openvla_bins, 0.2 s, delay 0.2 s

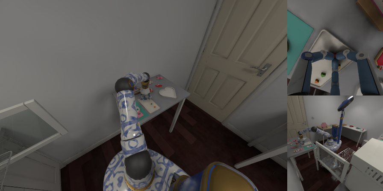R 13 35 951, 0 73 68, 74 -46 50, 7, tips 0 -11 133, 10 5 133, -10 6 133. Base. Head -58 43. Camera 678, 0 -74 -68

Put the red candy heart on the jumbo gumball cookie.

128 125 125 128 128 128 0 128 128 128 128 128 128 128 128 128 128 128 128 128 128
